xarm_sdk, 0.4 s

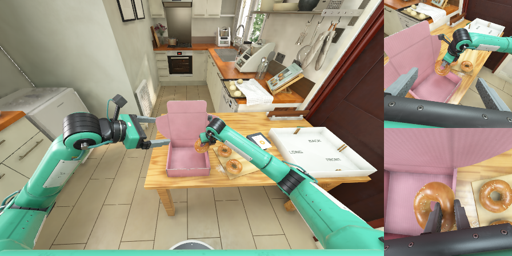R 659 -90 157, 37 10 -92, 28 -96 1, 22. L 475 120 431, 53 -69 -49, -82 -55 -12, 110. Base. Head 0 42. Camera 139 1 748, 74 0 -67, 0 -100 0
right.set_servo_cartesian([658.8, -90.1, 156.8, 179.6, -22.5, 16.1])
right.set_gripper_position(173)
left.set_servo_cartesian([475.3, 120.2, 431.4, -166.6, -59.7, -67.7])
left.set_gripper_position(850)
base.move(0.0, 0.0, 0.0)
head.move(-0.1, 42.0)

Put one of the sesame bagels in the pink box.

right.set_servo_cartesian([680.3, 7.7, 152.3, 179.6, -23.7, 24.0])
right.set_gripper_position(170)
left.set_servo_cartesian([475.1, 120.6, 431.5, -166.4, -59.7, -67.8])
